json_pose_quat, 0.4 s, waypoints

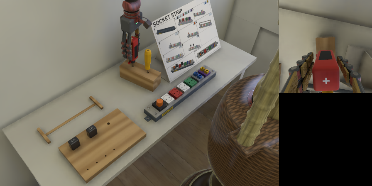R 604 251 162, 1 0 -100, 51 -86 1, 62. Base. Camera -268 649 879, 62 -31 -72, -44 -90 0
{"arm": {"position": [0.604, 0.251, 0.162], "rotation": [0.002, 0.964, 0.265, 0.005], "gripper": 0.062}, "base": [0.000, 0.000, 0.000]}

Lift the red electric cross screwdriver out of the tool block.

{"arm": {"position": [0.603, 0.251, 0.162], "rotation": [0.003, 0.964, 0.265, 0.004], "gripper": 0.019}}
